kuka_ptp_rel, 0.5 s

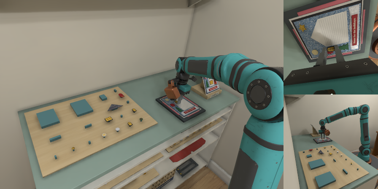R joints 50 7 105 0 68 -117, 479 -495 829, 0 1 -100, -92 39 0, 25. Camera 247 365 1417, 40 -73 -55, -85 -52 8

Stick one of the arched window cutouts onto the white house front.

PTP_REL {A1 0.54, A2 0.31, A3 -0.34, A4 0.00, A5 0.02, A6 -0.54}
GRIP(22.5)
